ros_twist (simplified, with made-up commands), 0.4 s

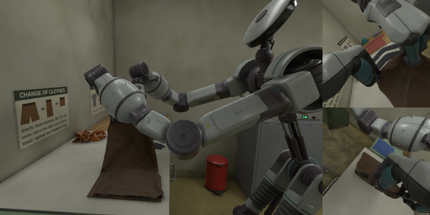R 683 -29 1091, 0 -12 -99, 0 99 -12, 0, tips 20 49 152, 31 67 155, 6 69 153. L 815 -31 1089, 1 -16 -99, 1 99 -16, 1, tips 21 -36 153, 29 -58 153, 7 -58 153. Base. Camera 531 865 1291, 5 -99 -16, -100 -5 2

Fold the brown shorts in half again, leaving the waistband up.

right_twist: {linear: {x: 0.000, y: 0.104, z: 0.007}, angular: {x: -0.06, y: -0.01, z: 0.00}}
right_gripper: {position: 0.000}
right_thumb: {thumb_x: 0.000, thumb_y: 0.000, thumb_z: 0.000}
right_index: {index_x: 0.000, index_y: 0.000, index_z: 0.000}
right_middle: {middle_x: 0.000, middle_y: 0.000, middle_z: 0.000}
left_twist: {linear: {x: -0.003, y: 0.107, z: 0.007}, angular: {x: -0.04, y: -0.01, z: 0.00}}
left_gripper: {position: 0.000}
left_thumb: {thumb_x: 0.000, thumb_y: 0.000, thumb_z: 0.000}
left_index: {index_x: 0.000, index_y: 0.000, index_z: 0.000}
left_middle: {middle_x: 0.000, middle_y: 0.000, middle_z: 0.000}
cmd_vel: {linear: {x: 0.000, y: 0.000}, angular: {z: 0.000}}
